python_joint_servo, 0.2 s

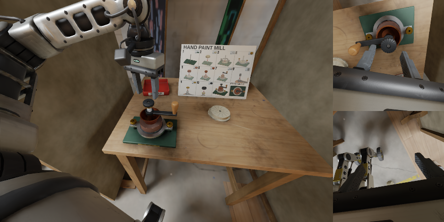R joints 18 130 -22 131 121 -66 20, 269 -380 155, 0 0 -100, 0 -100 0, 110. L joints 109 57 -86 115 -72 103 -123, 374 226 212, 0 0 -100, 6 100 0, 54. Torso joints 373. Base. Head 25 42. Camera 116 35 413, 67 31 -67, 42 -91 0
right.servo_j([0.308, 2.269, -0.392, 2.281, 2.103, -1.160, 0.348])
right.gripper.move(0.110)
left.servo_j([1.909, 0.987, -1.507, 2.000, -1.250, 1.801, -2.150])
left.gripper.move(0.054)
torso.move(0.373)
base.move(0.000, 0.000, 0.000)
head.move(0.435, 0.736)

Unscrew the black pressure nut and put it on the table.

right.servo_j([0.307, 2.269, -0.391, 2.281, 2.103, -1.161, 0.349])
left.servo_j([1.898, 0.990, -1.511, 2.007, -1.261, 1.792, -2.148])
head.move(0.434, 0.736)
